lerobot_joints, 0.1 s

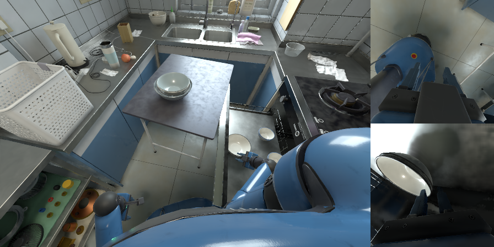R joints 63 -6 93 40 -79 -129, 358 -457 100, 62 16 -77, -71 54 -46, 28. L joints 3 -34 139 0 -104 73, 230 222 197, 2 0 -100, 97 -26 2, 60. Torso joints 445. Base. Head -15 53. Camera 102 -19 948, 58 -16 -80, -26 -97 0
{"right_j1.pos": 63.2, "right_j2.pos": -6.5, "right_j3.pos": 92.7, "right_j4.pos": 39.5, "right_j5.pos": -79.2, "right_j6.pos": -128.7, "right_grip.pos": 29, "left_j1.pos": 2.5, "left_j2.pos": -33.7, "left_j3.pos": 139.0, "left_j4.pos": 0.1, "left_j5.pos": -104.3, "left_j6.pos": 72.7, "left_grip.pos": 64, "t1.pos": 444.8, "forward.pos": 0.0, "left.pos": 0.0, "turn_left.pos": 0.0, "pan.pos": -15.0, "tilt.pos": 53.0}

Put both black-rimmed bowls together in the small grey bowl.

{"right_j1.pos": 61.2, "right_j2.pos": -4.6, "right_j3.pos": 86.5, "right_j4.pos": 40.0, "right_j5.pos": -74.6, "right_j6.pos": -129.9, "right_grip.pos": 29, "left_j1.pos": 2.6, "left_j2.pos": -33.7, "left_j3.pos": 139.0, "left_j4.pos": 0.1, "left_j5.pos": -104.2, "left_j6.pos": 72.6, "left_grip.pos": 64, "t1.pos": 444.9, "forward.pos": 0.0, "left.pos": 0.0, "turn_left.pos": 0.0, "pan.pos": -14.9, "tilt.pos": 53.0}
